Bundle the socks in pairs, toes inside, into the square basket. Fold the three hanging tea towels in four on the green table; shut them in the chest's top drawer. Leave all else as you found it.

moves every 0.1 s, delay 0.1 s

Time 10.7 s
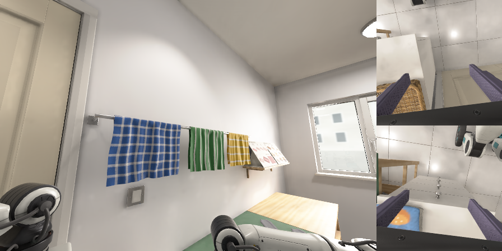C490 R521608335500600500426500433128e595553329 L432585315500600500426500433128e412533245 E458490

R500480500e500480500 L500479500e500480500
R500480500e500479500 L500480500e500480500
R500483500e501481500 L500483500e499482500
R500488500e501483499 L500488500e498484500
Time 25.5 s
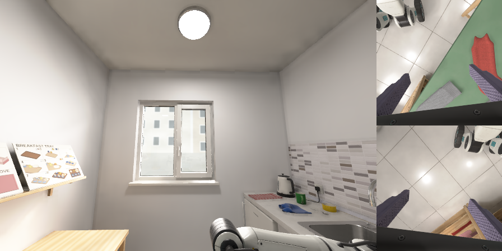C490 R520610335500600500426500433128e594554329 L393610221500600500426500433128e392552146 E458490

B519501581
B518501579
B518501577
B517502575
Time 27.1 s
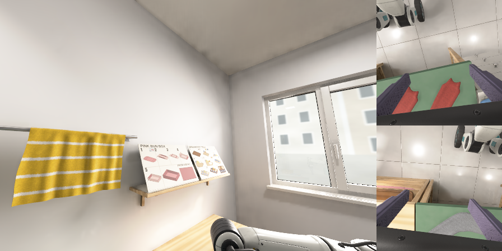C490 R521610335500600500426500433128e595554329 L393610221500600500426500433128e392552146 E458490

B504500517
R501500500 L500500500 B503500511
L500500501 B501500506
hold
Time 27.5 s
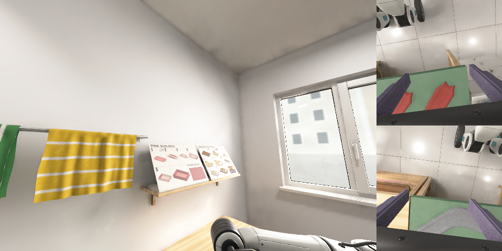C490 R521610335500600500426500433128e595554328 L393610221500600500426500433128e392552147 E458490

hold
hold
R500500500
hold
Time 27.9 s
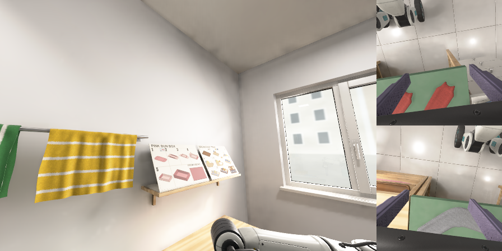C490 R521610335500600500426500433128e595554328 L393610221500600500426500433128e391552147 E458490

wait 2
E507509
E525532
E549565
E574598
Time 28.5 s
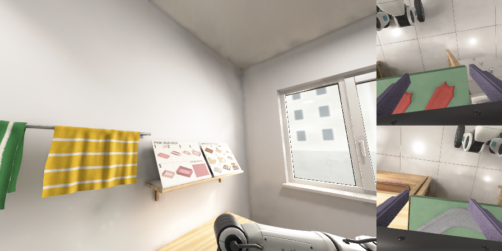C495 R527609334500600500422500438128e601552322 L393608227500600500422500438128e387550153 E461494

E593622
E601633
E599630
E585612
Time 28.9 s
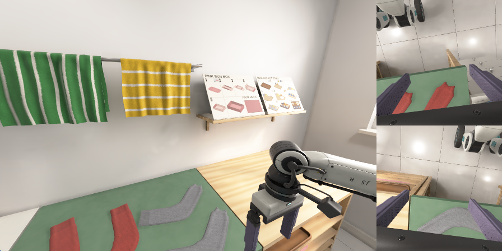C525 R566598316500600500404500473128e629541276 L401598271500600500404500473128e366540205 E484524

E563582
hold
hold
hold
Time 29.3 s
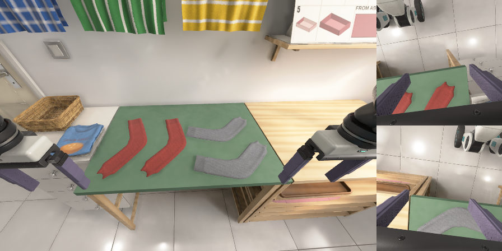C545 R586592299500600500400500500128e636535244 L415591299500600500400500500128e364533245 E499544

hold
hold
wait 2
B502500500
B510500500
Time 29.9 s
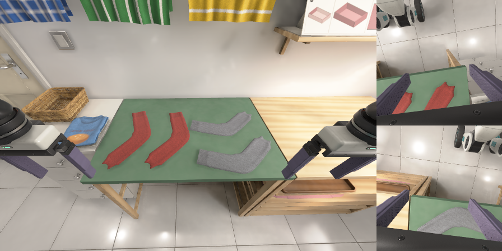C545 R587591298500600500400500501128e637535243 L415591300500600500400500501128e364533247 E500545

B524500501
B539500502
B550500503
B556500503
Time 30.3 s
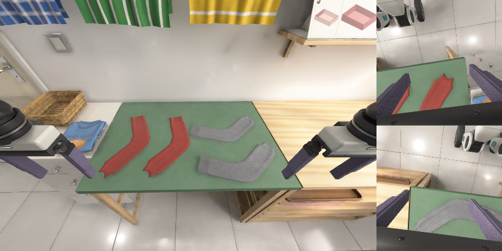C545 R587591298500600500400500501128e637535243 L415591300500600500400500501128e364533246 E500545

B556500503
B552500503
B543500502
B531500501
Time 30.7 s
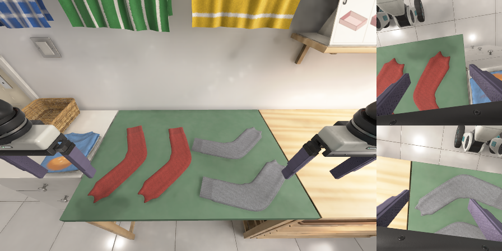C545 R587592298500600500400500501128e637535243 L415591300500600500400500501128e364533246 E500545

B516500501
hold
hold
hold
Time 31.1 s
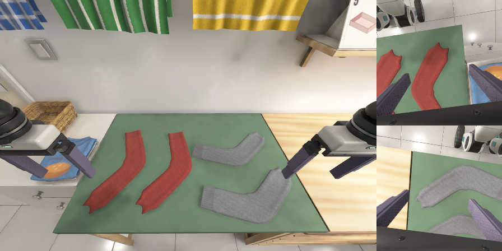C545 R587591298500600500400500501128e637535244 L415591300500600500400500501128e364533247 E500545

hold
hold
hold
hold
R500500503500503500500 L504500502500496500500
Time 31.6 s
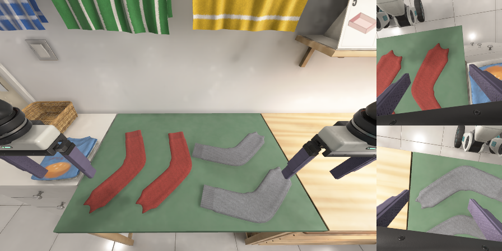C545 R587591298500600500400500501128e637535243 L415591300500600500400500501128e364533246 E500545

R500501506501505501496 L509501504501493500496
R500501508501506501500 L511501506501491500500
R501501508501508501494 L511501506501490499494
R501501509501509501500 L512501507501490499500
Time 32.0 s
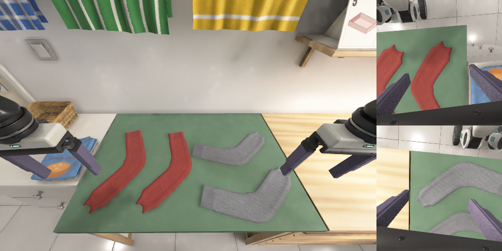C545 R587592301499600501400499509122e636535244 L419591302500600501401500489122e365533251 E500545

R500501509501509501500 L513502507501490500500
R500502510500509501500 L514502507501489500500
R501502510500510501495 L515502507502488499495
R501502510501511501500 L515502508502487499500
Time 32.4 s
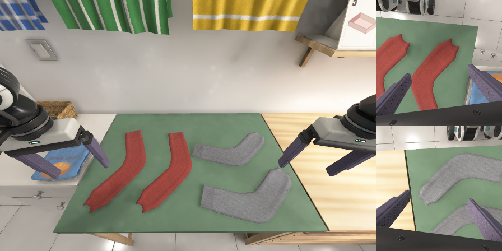C545 R587592305498600502403497523117e636536247 L425592305500600503404501473117e367533257 E500545

R500502511501511501497 L516502508501487499497
R500503512501511501500 L517502509501486498500
R500503513501511501497 L517503509502486498497
R501503512501512502500 L518503509502486499500
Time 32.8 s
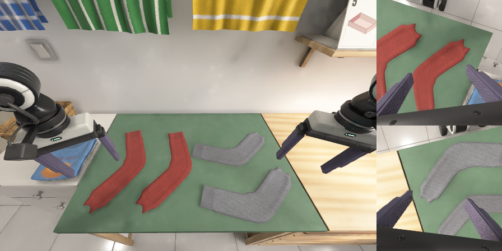C545 R587594310497600504408495540111e635537250 L432593309501600505412503453111e370533264 E500545

R501503513501513502496 L519503509501485499496
R500504514501513502500 L519504510501484498500
R500504514501513502497 L519505510502484498497e510499516
R501504513501513502500 L519505510502484498500e510498516
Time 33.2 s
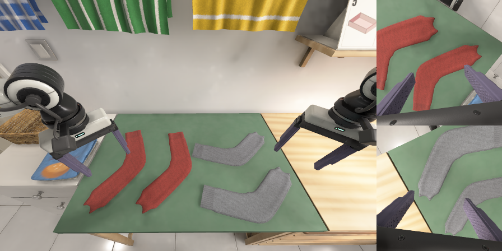C545 R587595316494600505418492557104e634538252 L441595313502600507426506433104e375534273 E500545

R501505514501513502496 L520504510502484498496
R500505515501514502500 L521505511502483498500
R500505514501514502496 L521506511501483498496
R501505515501514502500 L521506511502483497500
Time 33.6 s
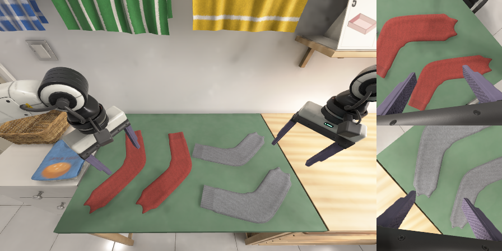C545 R588598322493599508433489573096e633539255 L450598318502599510446510417096e381535281 E500545

R501506515500514502497 L521506510502483497497
R500506515500515503500 L521506511502483497500
R500507515501515503496 L521506511502482497496
R501507515501515503500 L521507511501482497500
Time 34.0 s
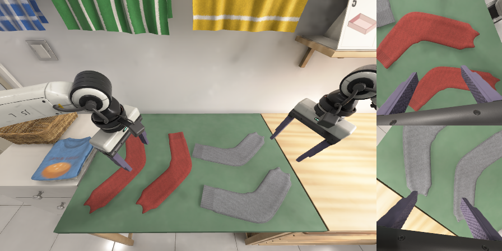C545 R588600329491599510451487586089e632540258 L459600322503599513470514406089e388537288 E500545

R501507515500514503496 L522507511501483497496
R501508516500514503500 L522508511502483497500
R501508516500515503497 L521508511502482496497
R500508515500515503500 L521508511502482496500e516502511
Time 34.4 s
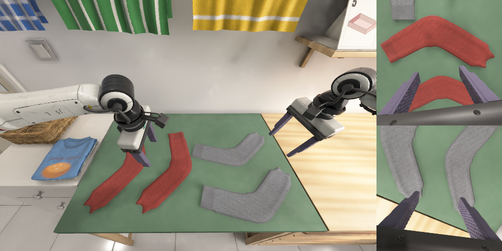C545 R589604336489599512473485595082e630542262 L469604327503599516498516401082e396539294 E500545

R500508515500514503496e497501507 L522508512502483496496e519504511
R501509515500514503500 L522508511502483496500e520506511
R501508515500514503496 L521509511501483496496
R501509514500514503500 L520510510501483496500
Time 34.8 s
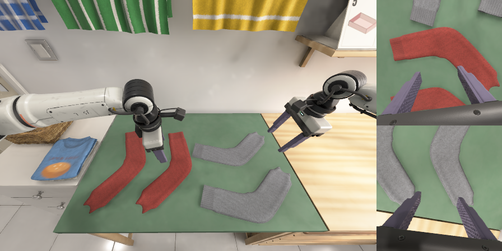C545 R589607343487598514496485599074e628543265 L479607332504598519526517405074e405541299 E500545

R500509515500514503497 L521509511502483496497
R500510515500514503500 L521509511502484496500
R501510514500513503496 L520510510501484496496
R501510514500513503500 L519510510501484496500
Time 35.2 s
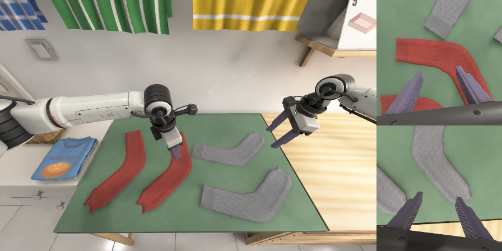C545 R589612349485598516518486597067e626545269 L488612337504598521550516415067e414545302 E500545

R500509514500513504497 L519509510502484495497
R501509513500513504500 L519510510502485495500
R501509513499512503497 L519509510501486496497
R500510513499512503500 L518509509501486496500
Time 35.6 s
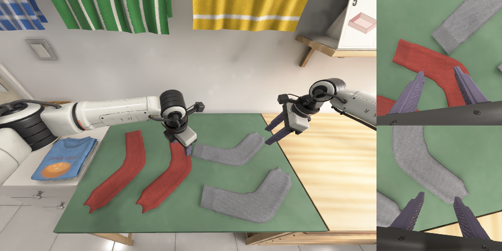C545 R589616355483597519538489592061e624547272 L497616341505597524570514430061e422549304 E500545

R500510512500512503497 L517510509501486496497
R501509511500511503500 L516510509501487496500
R501509512500511503500 L517509508501487496500
R500509512499510503500 L516509508502488496500
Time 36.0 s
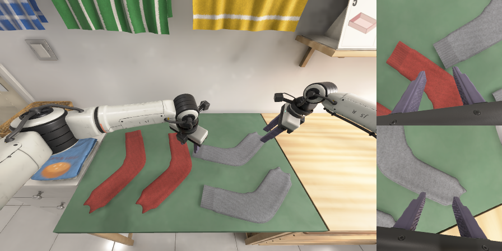C545 R590620361482596521554492584058e621550275 L504620345505596526584510447058e430552305 E500545

R501509510499509503496 L515508507502488496496
R500508510500509503500 L513508507501489496500
R500508509500509503500 L513508507501490496500
R500507509499508502500 L513508507501490497500
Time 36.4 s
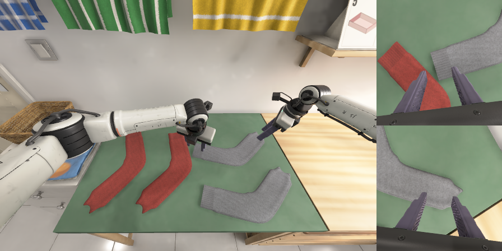C545 R590624365481596522566496575054e618552278 L511624348506596528593505463054e437556305 E500545

R501507508499508502496 L512507506500491497496
R501507508500507502500 L511506505501492497500
R500506506500506502500 L509506505501493497500
R500504503 L505504502500496498500
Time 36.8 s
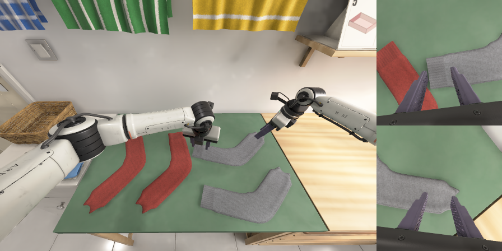C545 R590627369480595523574499567050e616553280 L516627351506595530597501476050e442558304 E500545

R500501501500501500500 L501501501
hold
hold
R499507501 L501506502
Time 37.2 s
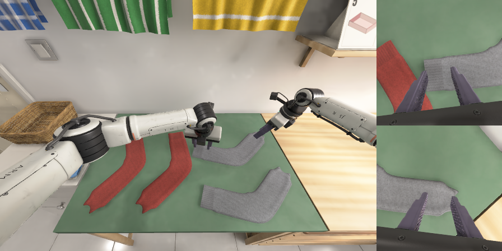C545 R590628370480595523576500566050e615553280 L517628351507595530598500479050e442558304 E500545

R497514501 L501513503
R497517501 L501516504501500501500
R498515501 L501514504
R498509500 L501509502
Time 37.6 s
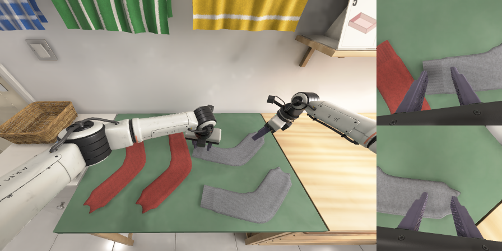C545 R589633370480595523575500566050e613556281 L517633353506595531598501479050e445560303 E500545

hold
hold
hold
hold
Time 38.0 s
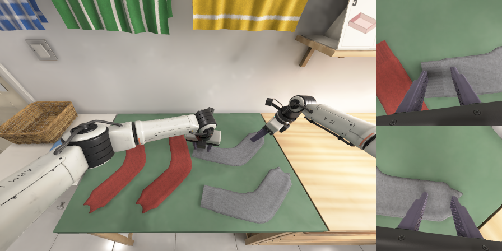C545 R589635370480595523575500566050e613557281 L518635353506595531598501479050e445561303 E500545

R500501501 L500501500
R500502501
R499502500 L500502500
R499502500 L500502501
R500503501
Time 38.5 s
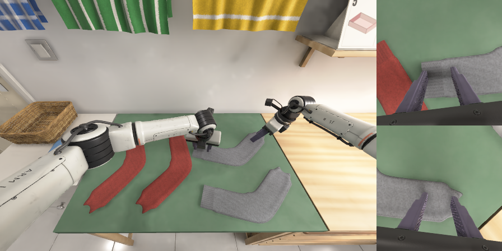C545 R588636370480595523576500566050e613557281 L518636353506595531598501479050e445561303 E500545

R500503501
L500501500
R499502501 L500502500
R499503501 L500502501
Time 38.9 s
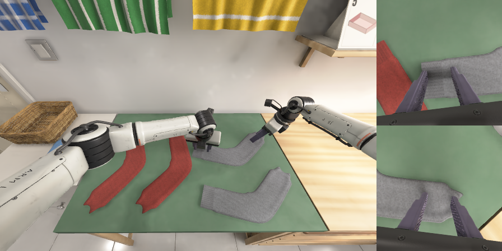C545 R588636371480595523576500566050e612557282 L518636353506595531598501479050e445561303 E500545

hold
L500501501
L500502501
hold
L500502501
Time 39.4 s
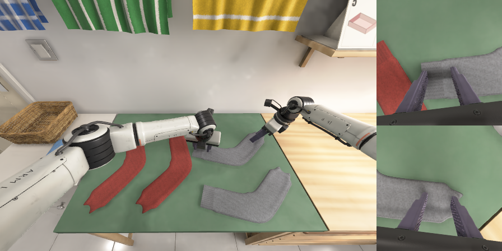C545 R588636371480595523575500566050e612557282 L518636354506595531598501479050e446562303 E500545

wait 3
R499503501500501500493 L500502501500500500493
hold
R499503500500500500500
L500503501500500500504
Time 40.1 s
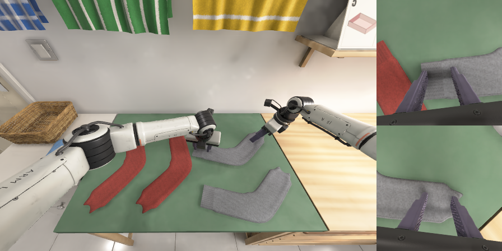C545 R588636371480595524576500565044e612557282 L518636354506595531598501479050e446562303 E500545

R500504501 L500503501500500500504
hold
R500504500500500500494 L500503500500500500493
hold
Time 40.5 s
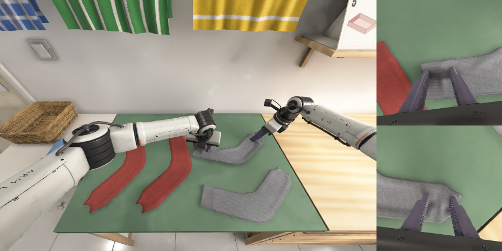C545 R588636371480595524576500565038e612557282 L518636354506595531598500479044e446562303 E500545

hold
L499503501
R500504500500500500493 L499503501499499500494
hold
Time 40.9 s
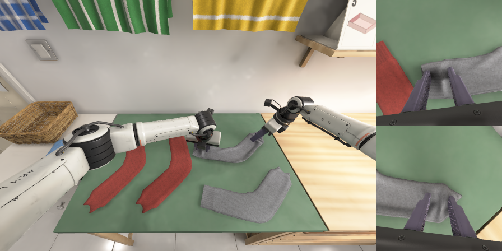C545 R588636371480595524576500565031e612557282 L518636354507595531598500479032e446562303 E500545

R500504500499500500493 L500503500500500500493
hold
R501504500500500499494 L499504500500500500494
hold
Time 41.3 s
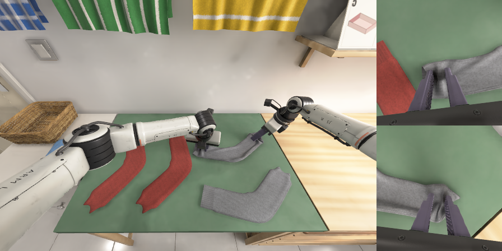C545 R588636371480595523576500565019e612557282 L518636354507595531598500479019e446562303 E500545

R500505500
hold
R500505500500500500493 L500503500499500501493
L500504500
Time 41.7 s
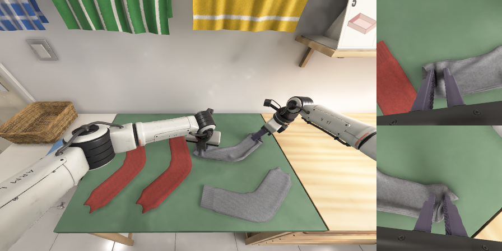C545 R588636371480595524576500565013e612557282 L518636354506595531598500479013e446562303 E500545

R501505500499500500495 L500504500500500500496
hold
L499504500499500500497
hold
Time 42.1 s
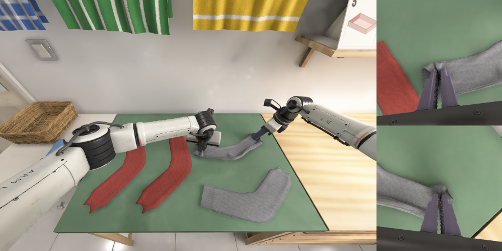C545 R588636371480595523576500565007e612557283 L518636354507595531598500479003e446562303 E500545

R501505500500500500495
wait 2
R501505499
L499504501
hold
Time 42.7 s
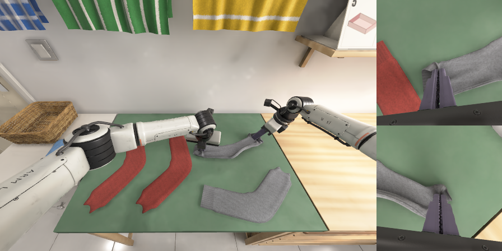C545 R588636371479595524576500565003e612557282 L518636354507595530598500479003e446562303 E500545

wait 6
R501506500
hold
R501505499
hold
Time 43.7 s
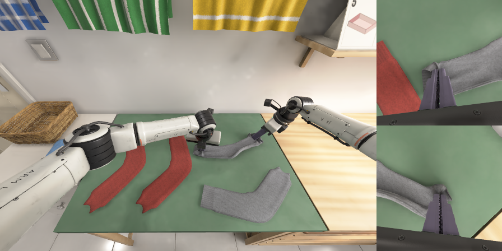C545 R588636371479595524576500565003e612557282 L518636354507595530598500479003e446562303 E500545

hold
R501506500
hold
hold
R501505499
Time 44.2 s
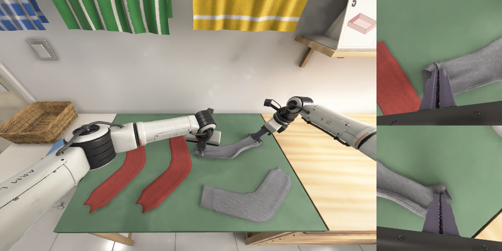C545 R588636371479595524576500565003e612558283 L518636354507595530598500479003e446562303 E500545

hold
R501506500
hold
hold
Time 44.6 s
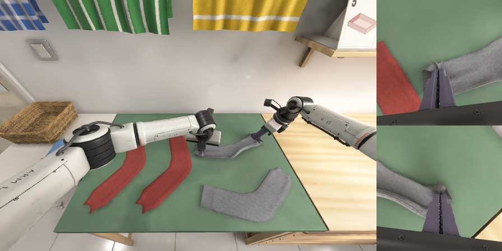C545 R588636371479595524576500565003e612558283 L518636354507595530598500479003e446562303 E500545

hold
R501505499
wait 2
R501506500
hold
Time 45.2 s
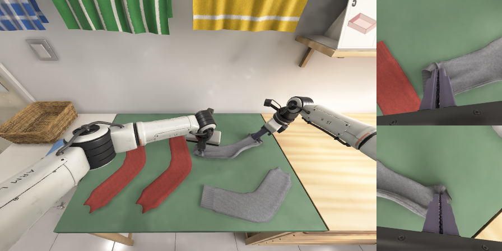C545 R588636371479595524576500565003e612558283 L518636354507595530598500479003e446562303 E500545

hold
R501505499
hold
hold
R501506500
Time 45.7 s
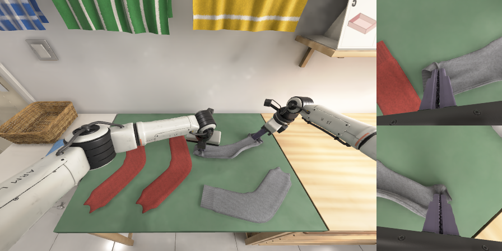C545 R588636371479595524576500565003e612557282 L518636354507595530598500479003e446562303 E500545

hold
hold
R501505499
hold
hold
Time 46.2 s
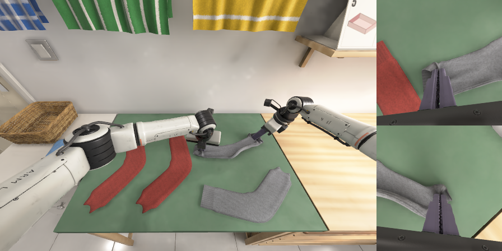C545 R588636371479595524576500565003e612557282 L518636354507595530598500479003e446562303 E500545

R501506500
hold
hold
R501505499
hold
